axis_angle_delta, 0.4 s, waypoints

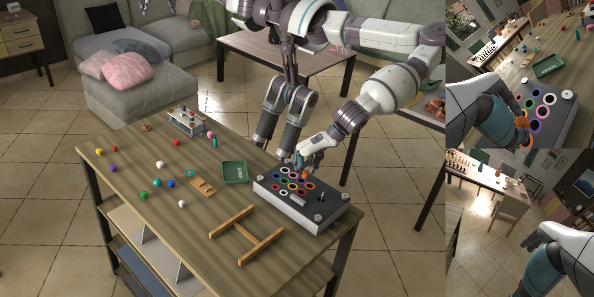R 418 -459 1313, 0 0 -100, 90 -44 -1, 119, tips 21 -14 152, 30 130 154, 6 130 155. L 506 582 1012, 0 0 -100, -88 48 0, 12, tips 22 -35 153, 23 -79 155, 9 -55 79. Base. Camera 1390 1165 1862, -52 -61 -60, -76 65 0

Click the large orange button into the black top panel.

right position: 0.1 0.0 0.0; rotation: -0.69 0.72 -0.05 0.1; thumb: 0.0 0.0 0.0; index: 0.0 0.0 0.0
left position: -0.5 2.5 -2.2; rotation: 0.65 0.60 0.46 0.6; gripper: 0.0; thumb: 0.1 -1.1 -0.3; index: 0.1 0.9 -0.3; middle: 0.0 0.1 0.1
base: 0.0 0.0 0.0
